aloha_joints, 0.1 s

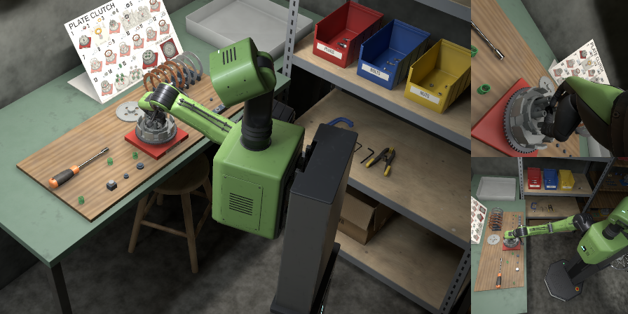R joints 15 32 107 -91 13, 513 -414 950, -11 -37 -92, 94 -34 3, 8, tips 18 31 107, 18 62 108, 6 45 65, -10 42 59. Torso joints 743. Base. Camera -255 1018 2317, 24 -69 -69, -93 -36 4
[0.261, 0.553, 1.875, -1.592, 0.224, 0.08, 0.018, 0.031, 0.107, 0.018, 0.062, 0.108, 0.006, 0.045, 0.065, -0.010, 0.042, 0.059, 0.743, 0.000, 0.000, 0.000]

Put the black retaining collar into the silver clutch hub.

[0.233, 0.549, 1.860, -1.537, 0.226, 0.00, 0.018, 0.033, 0.105, 0.019, 0.058, 0.106, 0.006, 0.045, 0.065, -0.010, 0.042, 0.058, 0.743, 0.000, 0.000, 0.000]
